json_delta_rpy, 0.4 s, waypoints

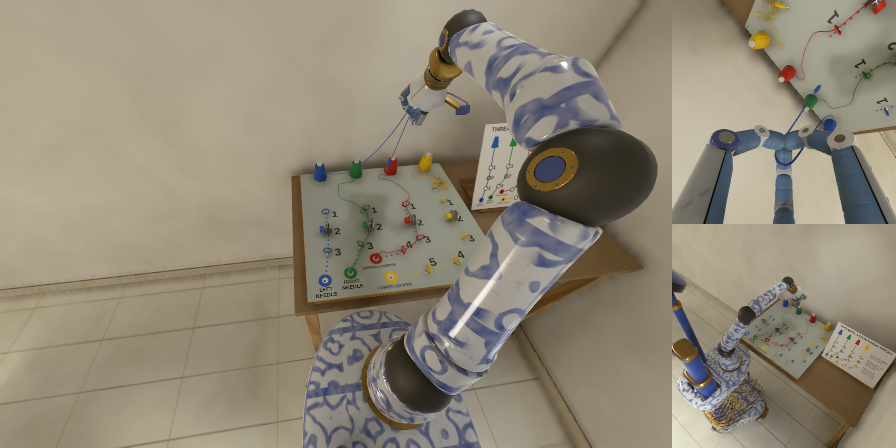R 636 -142 1123, 56 -5 -83, -26 94 -23, 0, tips 0 -7 133, 6 4 134, -7 4 133. Base. Head -6 51. Camera 15 142 1456, 62 -7 -78, -11 -99 0

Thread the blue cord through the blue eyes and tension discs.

{"arm": {"position": {"x": -20.3, "y": -21.3, "z": -1.0}, "rotation": {"roll": 0.0, "pitch": 0.1, "yaw": 0.0}, "thumb": {"thumb_x": 0.0, "thumb_y": 3.4, "thumb_z": -2.5}, "index": {"index_x": -5.2, "index_y": -3.7, "index_z": -3.9}, "middle": {"middle_x": 4.2, "middle_y": -2.3, "middle_z": -3.2}}, "base": {"forward": 0.0, "left": 0.1, "turn_left": 0.0}, "head": {"pan": 0.1, "tilt": 0.0}}
